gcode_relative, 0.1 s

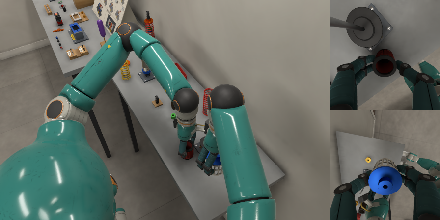R 462 -81 185, 0 0 -100, -93 -37 0, 50, tips 0 -34 145, 12 33 146, -12 33 146. L 440 75 47, 0 0 -100, -65 -76 0, 43, tips 0 31 145, 12 -29 146, -12 -29 147. Base. Camera 240 -401 826, 18 64 -75, 94 -34 -7

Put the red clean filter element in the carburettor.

T1 G91 G1 X0.0 Y0.0 Z0.0 A0.0 B0.0 C0.0 S35.5
T2 G91 G1 X0.0 Y0.0 Z4.0 A0.0 B0.0 C0.0 S27.1
T2 M100 (middle) 0.0 1.4 -0.1
